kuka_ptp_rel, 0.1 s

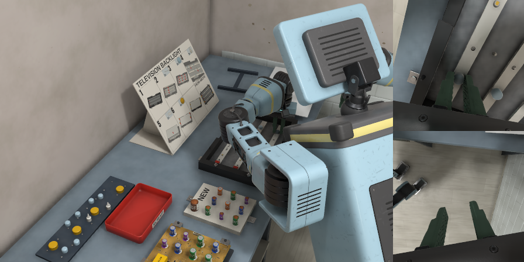R joints 113 55 -59 122 -85 112 8, 439 -261 143, 1 0 -100, 85 -52 1, 36. L joints 116 -1 -82 69 79 -94 31, 550 -64 30, 1 0 -100, 62 78 0, 16. Torso joints 286. Base. Camera -577 804 1025, 74 -34 -59, -42 -91 1

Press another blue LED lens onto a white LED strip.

L: GRIP(30.7)
